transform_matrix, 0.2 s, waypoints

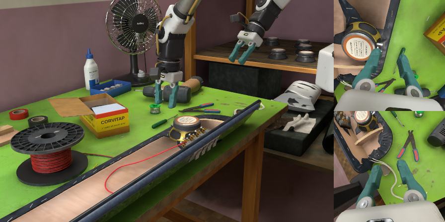R 466 -59 183, 22 60 -76, 94 -35 0, 29. L 536 232 107, 8 7 -99, 100 -1 8, 32. Camera -52 956 423, 59 -73 -35, -78 -62 -3
right matrix: 0.263 0.938 0.224 0.466 0.718 -0.345 0.605 -0.059 0.645 0.002 -0.764 0.183; gripper: 0.029
left matrix: 0.007 0.997 0.081 0.536 0.997 -0.012 0.070 0.232 0.071 0.080 -0.994 0.107; gripper: 0.032

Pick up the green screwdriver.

right matrix: 0.255 0.941 0.223 0.466 0.719 -0.339 0.607 -0.058 0.647 0.005 -0.763 0.183
left matrix: -0.003 0.998 0.057 0.573 1.000 0.001 0.019 0.192 0.019 0.057 -0.998 0.082
